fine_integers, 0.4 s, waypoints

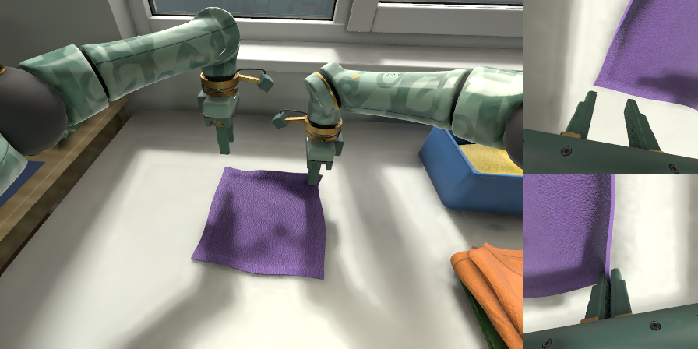R 637 -67 39, -5 -1 -100, 100 0 -5, 3. L 660 130 106, -6 0 -100, -100 0 6, 37. Base. Head 6 46. Camera 228 8 461, 69 7 -72, 10 -99 0
63686,-6696,3867,-21960,-21980,648,296,65997,12966,10558,21917,-21938,-675,3670,0,0,0,1010,8005

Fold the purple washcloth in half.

63680,-6700,3859,-21948,-22004,627,15,66755,12335,6620,21110,-22696,-742,3670,0,-19,0,1030,7995
